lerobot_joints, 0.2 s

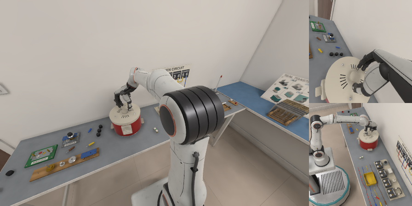R joints -1 6 100 15 54 -65, 637 102 203, -1 1 -100, 81 58 0, 63, tips 21 24 177, 34 108 178, 9 109 178, -14 57 94, -30 55 85. Torso joints 384. Camera 21 123 682, 73 -30 -61, -38 -92 0
{"j1.pos": -0.5, "j2.pos": 6.1, "j3.pos": 100.0, "j4.pos": 15.1, "j5.pos": 54.0, "j6.pos": -64.6, "grip.pos": 46, "thumb_x.pos": 21.2, "thumb_y.pos": 24.3, "thumb_z.pos": 176.9, "index_x.pos": 34.0, "index_y.pos": 108.2, "index_z.pos": 178.1, "middle_x.pos": 8.9, "middle_y.pos": 108.8, "middle_z.pos": 178.1, "ring_x.pos": -14.0, "ring_y.pos": 57.5, "ring_z.pos": 93.9, "little_x.pos": -30.2, "little_y.pos": 55.4, "little_z.pos": 84.6, "t1.pos": 384.4}

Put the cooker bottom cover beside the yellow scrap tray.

{"j1.pos": -0.6, "j2.pos": 6.4, "j3.pos": 100.2, "j4.pos": 14.7, "j5.pos": 53.7, "j6.pos": -64.5, "grip.pos": 46, "thumb_x.pos": 21.4, "thumb_y.pos": 24.8, "thumb_z.pos": 176.9, "index_x.pos": 33.9, "index_y.pos": 108.2, "index_z.pos": 178.1, "middle_x.pos": 8.9, "middle_y.pos": 108.2, "middle_z.pos": 177.6, "ring_x.pos": -14.1, "ring_y.pos": 57.6, "ring_z.pos": 93.9, "little_x.pos": -29.8, "little_y.pos": 55.3, "little_z.pos": 84.6, "t1.pos": 384.4}
